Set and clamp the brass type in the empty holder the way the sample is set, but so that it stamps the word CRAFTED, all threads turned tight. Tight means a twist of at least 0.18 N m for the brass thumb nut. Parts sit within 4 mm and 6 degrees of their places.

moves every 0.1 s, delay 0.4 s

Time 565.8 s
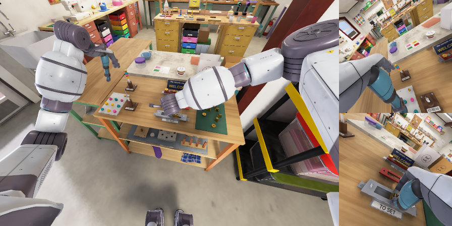C553 R506655366499600503529497596003t521542653i524575655m509555579e596542326 L418601404501600500493500400119t521513652i530370654m506370654e379614293

R500501500
hold
R501501500
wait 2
R500502500t502511497i502489497
Rt501504499i501496499
Rt500499500i500501500
hold
R500501500t500498500
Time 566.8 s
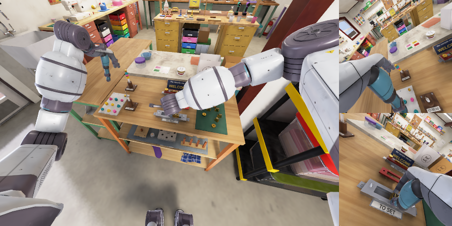C553 R507655366499600503529497596003t522542653i524575655m509555579e596542326 L418601404501600500493500400119t521513652i530370654m506370654e380615294

R500500500i499500499
R500497500t500496500i499502499
R501493500t500496500i499503500
R504486500501502500500e501488498
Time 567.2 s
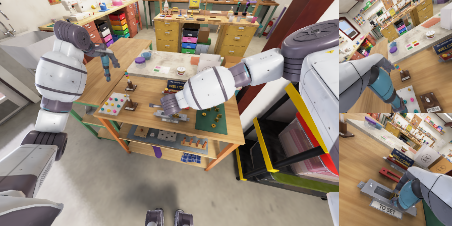C553 R507655366499600503529498596005t521541653i524577655m509555579e596542326 L418601404501600500493500400119t521513652i530370654m506370654e379615294

R509480500500506500500i500501500m500501504
R524481500500514500500i500499500m500499505
R541487499499523499500i500499500m500499510
R556493500499531499500
